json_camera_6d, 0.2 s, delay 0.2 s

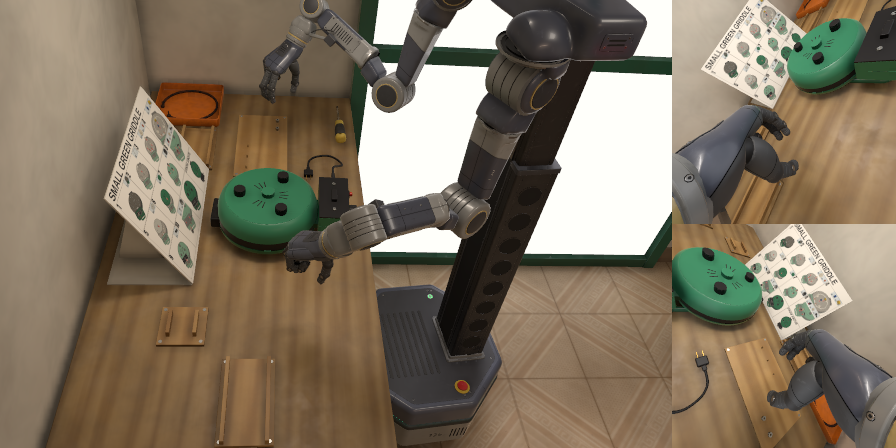R -147 -357 1642, -8 72 69, -75 41 -51, 60, tips 15 9 124, 24 84 126, 6 84 125, -10 40 66, -21 40 59. L -54 97 1236, -8 72 69, 82 44 -36, 41, tips 15 -19 125, 24 -74 125, 6 -75 125, -10 -40 66, -21 -39 59. Base. Camera 1092, 8 -72 -69
{"right": {"position": [-0.147, -0.357, 1.642], "rotation": [0.655, 0.560, -0.507, -0.751, 0.414, -0.514], "gripper": 0.060, "thumb": [0.015, 0.009, 0.124], "index": [0.024, 0.084, 0.126], "middle": [0.006, 0.084, 0.125], "ring": [-0.010, 0.040, 0.066], "little": [-0.021, 0.040, 0.059]}, "left": {"position": [-0.054, 0.097, 1.236], "rotation": [0.564, -0.537, 0.628, 0.822, 0.440, -0.363], "gripper": 0.041, "thumb": [0.015, -0.019, 0.125], "index": [0.024, -0.074, 0.125], "middle": [0.006, -0.075, 0.125], "ring": [-0.010, -0.040, 0.066], "little": [-0.021, -0.039, 0.059]}, "base": [0.000, 0.000, 0.000]}

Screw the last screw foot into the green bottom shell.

{"done": true}
